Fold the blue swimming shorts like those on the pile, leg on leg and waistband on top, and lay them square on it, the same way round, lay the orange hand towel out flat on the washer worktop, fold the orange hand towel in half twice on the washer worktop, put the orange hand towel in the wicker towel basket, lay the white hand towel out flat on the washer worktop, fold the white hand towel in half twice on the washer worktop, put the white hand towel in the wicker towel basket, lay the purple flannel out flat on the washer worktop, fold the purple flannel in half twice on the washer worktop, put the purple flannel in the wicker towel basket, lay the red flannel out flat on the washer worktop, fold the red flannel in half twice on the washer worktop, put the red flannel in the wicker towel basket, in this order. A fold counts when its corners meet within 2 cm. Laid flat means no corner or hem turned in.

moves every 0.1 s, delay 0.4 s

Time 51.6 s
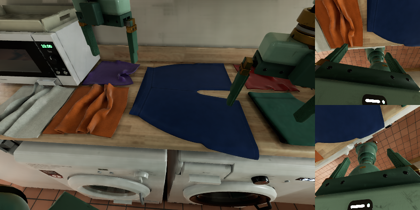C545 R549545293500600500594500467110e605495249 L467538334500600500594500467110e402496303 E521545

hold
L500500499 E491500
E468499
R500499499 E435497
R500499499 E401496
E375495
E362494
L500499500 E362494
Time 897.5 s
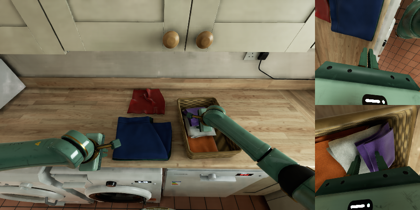C546 R554646362497587550495450586051e592594273 L444624305499593537502537407005e375565267 E500546

R500486494
R500486493
R500487493
R500487493
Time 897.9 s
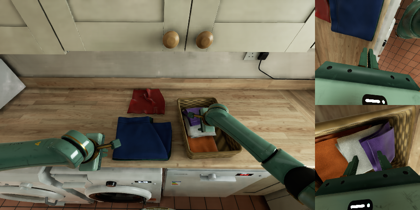C546 R554641358497588548495452588056e594593271 L444624305499593537502537407005e375565267 E500546

R500487493
R500487493
R500487493
R501487493
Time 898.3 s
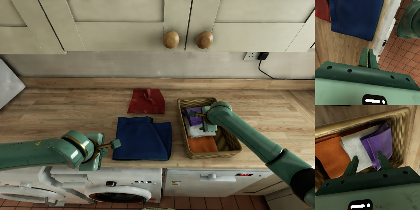C546 R554635355497588548495452588056e597592270 L444624305499593537502537407005e375565267 E500546

R500487493
R500487493
R500487493
R500488494
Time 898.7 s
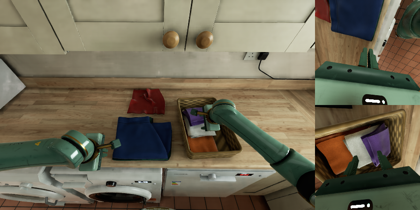C546 R554630352497588548495452588056e600591269 L444624305499593537502537407005e375565267 E500546

R500490495
R500493497
R500495498
R500497498
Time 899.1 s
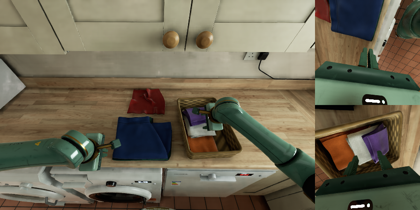C546 R554625349497588548495452588056e602589269 L444624305499593537502537407005e375565267 E500546

hold
hold
hold
R498499502501500500496 L501500512502500500507
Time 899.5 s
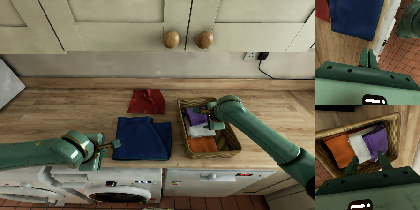C546 R554622348497588548495452588056e602589269 L444624305499593537502537407005e375565267 E500546

R496498504503501500488 L503500525504500500520
R494497506504502500500 L504500537507500500500
R492497507504502500493 L505500544508501500514
R491497508504501500500 L505500548509501500500
R491498508505501500492 L506499548509500500513
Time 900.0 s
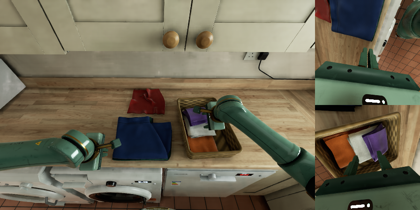C546 R554622349497587549495451587044e602589269 L444624308499592539502539408024e376566269 E500546

R491498508505502500500 L506499548509500500500
R491499508505502500493 L507499548509501500512
R491499509505501500500 L507499547510501500500
R491499510505500500493 L507499547510500500512
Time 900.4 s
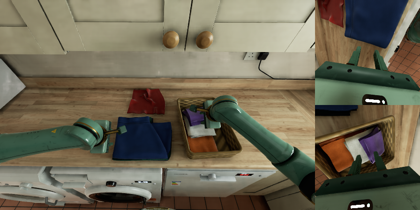C546 R550621352498584554498446584029e599591270 L446624327499587549501549413051e381568274 E500546

R491499510505500500500 L507499548510500499500e518502515
R490500510506500500494 L508499548510500499512e519501516
R490500510506500500500 L508499547510500500500
R491501510505500500500 L508499545509500500508
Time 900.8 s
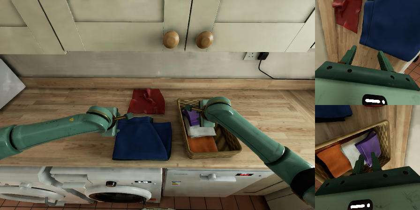C546 R546621356499580560499440580015e595592272 L449624348499580560500560420075e388571281 E500546

R491500510505500500500 L507499541508500500500
R493501508504500500492 L506498534508500500504
R494501506503500500500 L504498526506500500500
R496500504502500500500 L503499518504500500500
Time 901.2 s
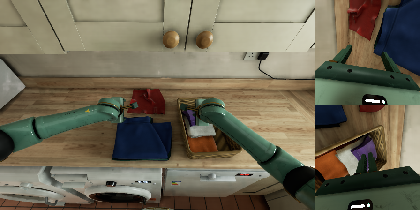C546 R542621360499575566500434575008e591593273 L452624368499572570501570428096e398571288 E500546

L502499509
hold
R500500500 L500499500501500499500
hold
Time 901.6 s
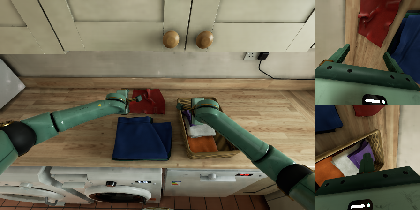C546 R539621363499572570500430572000e589594274 L454624381499566575500575434100e404572291 E500546

hold
R500499499
hold
L500499499
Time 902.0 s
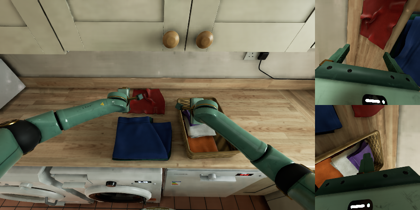C546 R539621364499571570500430571000e589594275 L454624384499564577501577436100e405572292 E500546

R500499500e499504499
Re499506500
Re500507501 L500499500e498503502
Re501507502 Le497503502
Re501508502 Le497504502
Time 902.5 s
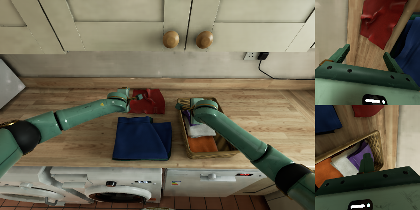C546 R539621364499571570500430571000e589594274 L454624384499564577501577436100e405572291 E500546

Re500508503 Le497506502
R500498500e500509503 Le497507502
Re500511504 L500499500e496508502
Re500512504 Le496509502
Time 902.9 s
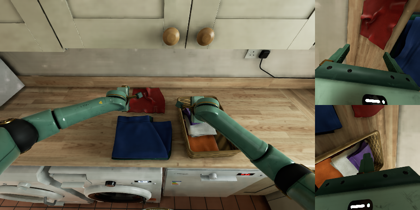C546 R539617363499571570500430571000e589594275 L454620383499564577501577436100e404570292 E500546

Re500513505 Le496509503
Re500513506 Le496509503
Re499514506 L500499499e496511503
R500499501e498515507 Le495511503
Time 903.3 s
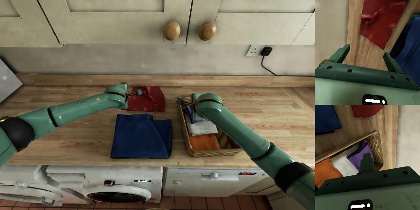C546 R539612363499571570500430571000e589593276 L454615383499564577501577436100e402569292 E500546

Re498516508 Le495512504
R499499500e498517508 Le496513504
Re498517509 Le496512504
R500499500e498517509 Le496512505
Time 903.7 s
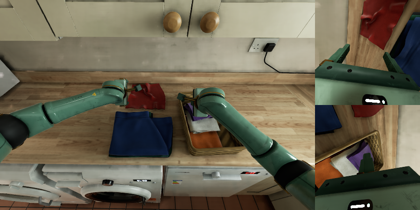C546 R539605362499571570500430571000e588592277 L454607381499564577501577436100e400566292 E500546

Re497517510 Le496513505
R500499500e497517510 L500499500e496513505
Re496517511 Le497513505
Re495517511 Le497513505
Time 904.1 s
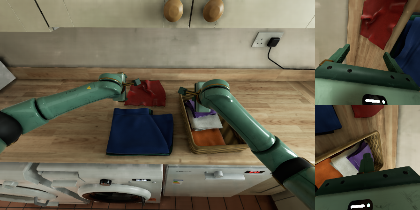C546 R539596360499571570500430571000e587590279 L454599380499564577501577436100e398562292 E500546

R500499500e495516512 Le497513505
Re495515512 Le497512506
R500499500e495515513 Le497512506
Re494515513 Le498513506
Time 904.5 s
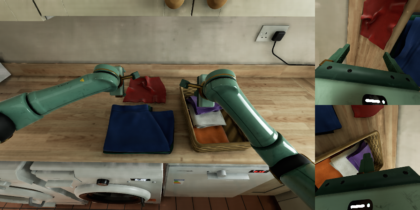C546 R539587358499571570500430571000e586588281 L454590377499564577501577436100e397559292 E500546

Re494515513 L500499499e498512506
R500499500500500500500e494514514 Le498512506
Re494513515 Le498512507
Re495513515 Le499512507
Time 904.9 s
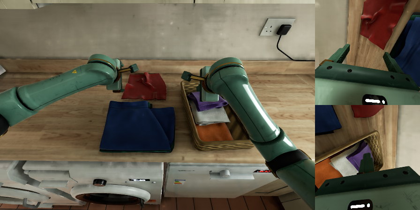C546 R539578355499571570500430571000e583586284 L454581375499564577501577436100e396556292 E500546

Re495511515 Le499512507
Re497509516 Le499511507
Re500507517 L500500499500501501500e499511508
R499499501e505503518 L500500500e499512508
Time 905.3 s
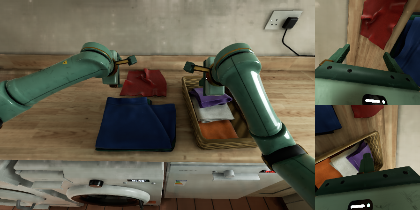C546 R539569352499571571500429571000e581583287 L454572372499564577501577436100e395552291 E500546

R500499501e511497518 L500499500500500500500e500512508
Re516492517 Le500511508
Re518490516 Le500510508
Re518489515 L500500500e500510508
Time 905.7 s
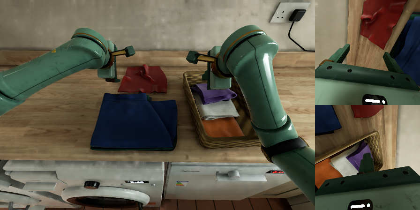C546 R539560349499571571500429571000e581577291 L454563368499564577500577436100e395548291 E500546

Re516489513 Le500510509
R500499500e514490512 Le500510509
Re511491511 Le500510509
Re509493510 Le500509508
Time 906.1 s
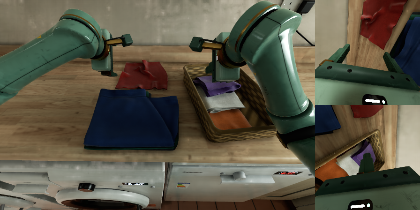C546 R539551345500571571500429571000e588564294 L455554364499564577500577436100e395543291 E500546

Re507495508 Le500507507
Re506496506 L500500499e500506506
Re505497505 Le500506505
Re504498504 Le500505505
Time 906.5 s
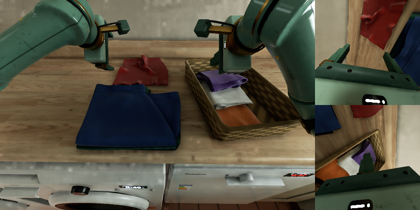C546 R539542340500571570500430571000e593551295 L455545360499564577501577436100e395539290 E500546

R500500500e503498504 L500500500e500504504
Re503499503 Le500504504
hold
Re502500502 Le500503502
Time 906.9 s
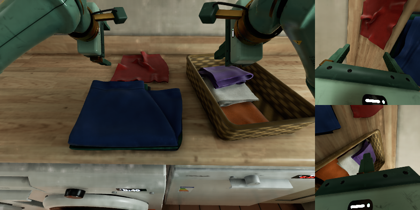C546 R539537337500571570499430571000e595543294 L455539357499564577501577436100e395535290 E500546

L500500499
R500501500
hold
hold
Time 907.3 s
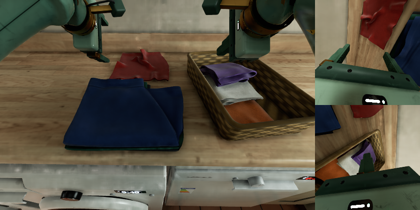C546 R539533336499571570500430571000e596539294 L455536356499564577501577436100e395533290 E500546

hold
hold
Re505495499
Re510487496
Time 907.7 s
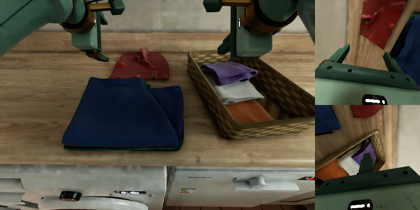C546 R539533336499571570500430571000e596539294 L455536356499564577501577436100e395533289 E500546

Re513480492
R500498499e514477490
Re515475488
Re514473487
R501499500501499500500e512474486
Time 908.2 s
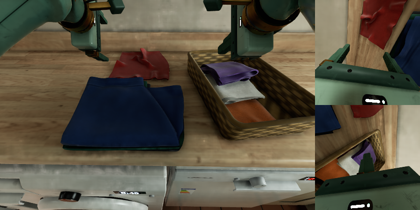C546 R539533335500571570500430571000e599533291 L455535355499564577501577436100e395532289 E500546

Re509482489
hold
hold
hold
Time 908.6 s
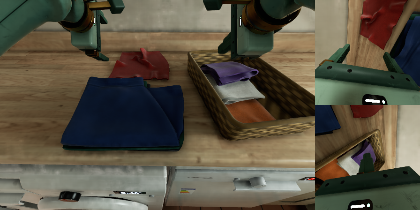C546 R539533335500571570499430571000e605522286 L455535355499564577501577436100e395532289 E500546

hold
L501502507501500500500
L503506516502500500500
L504509525503500500500
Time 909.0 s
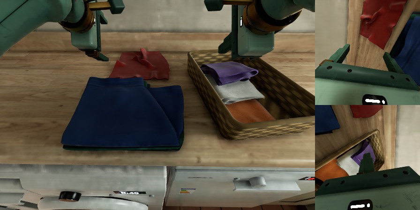C546 R539533335499571571499429571000e606520285 L455536355499564577501577436100e395533289 E500546

L505511529504500500500
L505512531504500500500
L504512531504500500500
L504512531505500500500
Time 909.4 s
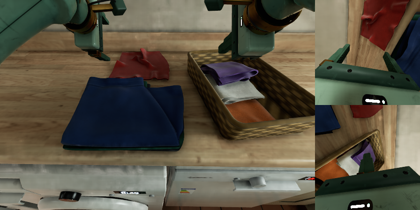C546 R539533335499571571499429571000e606520285 L455537360499563578500578437100e397536291 E500546

L504514530505500500500
L504514530504500500500
L504514530504500500500
L504514531504500499500
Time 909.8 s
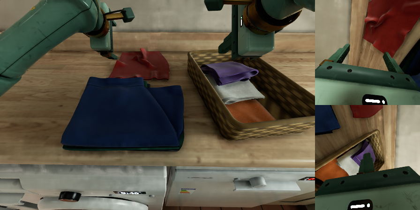C546 R539533335499571571499429571000e605520285 L457543374499559581500581441100e403541294 E500546

L503514531504500499500
L503516530503501500500
L503517528503500500500
L503516522503500500500
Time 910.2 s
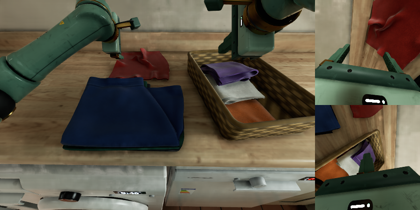C546 R539533335499571571499429571000e605520285 L459549387499554584500584446100e409544296 E500546

L502515516
L501513510
L500511506
L500506503
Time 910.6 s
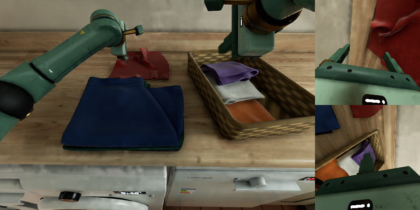C546 R539533335499571571499429571000e605520285 L460556400499551586501586449100e417546298 E500546

hold
L500499499
hold
hold
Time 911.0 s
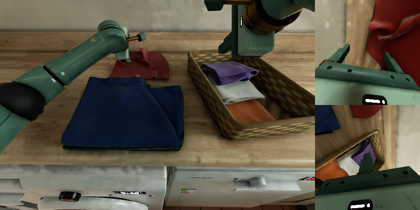C546 R539533335499571571499429571000e605520285 L460562404499550587500587450100e419548299 E500546

hold
hold
L500501499
hold
L500502500
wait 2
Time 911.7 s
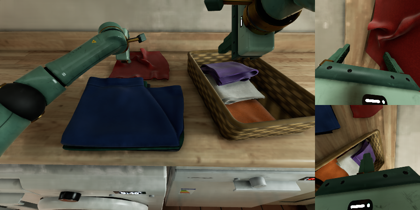C546 R539533335499571571499429571000e606520285 L460562404499550587500587450100e419548299 E500546

hold
L500502499
hold
L500501500
L499501499
L497501499
L494501498
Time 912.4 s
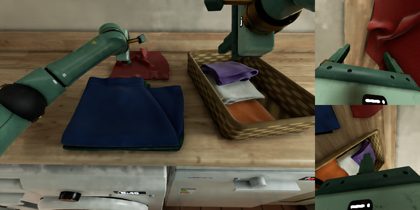C546 R539533335499571571499429571000e605520285 L460562404499550587500587450099e419548299 E500546

L491501497
L491502496
L491501496
L491501497
L492502498
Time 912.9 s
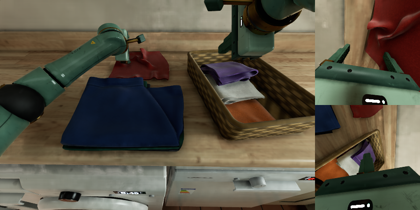C546 R539533335499571571499429571000e605520285 L459562404499550587500587450099e417549298 E500546

L493502498
L495502498
L497502498
L498502499
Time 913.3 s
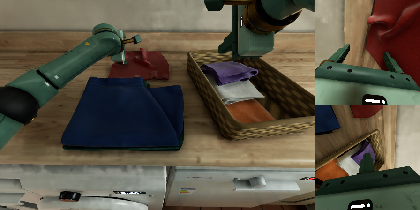C546 R539533335499571571499429571000e605520285 L455562402500550587500587450099e414549297 E500546

hold
hold
B500502500
B500509500
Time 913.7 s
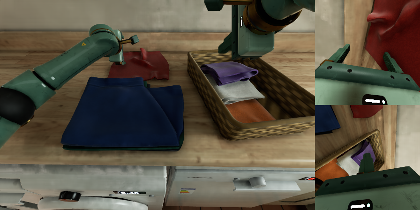C546 R539533335499571571499429571000e605520285 L454562402500550587500587450099e413550297 E500546

B500520500
B499531500
B499540500
B499548500
B499555500
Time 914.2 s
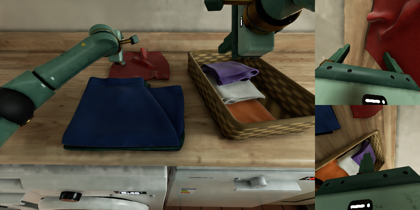C546 R539533335499571571499429571000e605520285 L454562402499550587500587450099e412550297 E500546

B499560500
B498564500
B498566500
B499565501
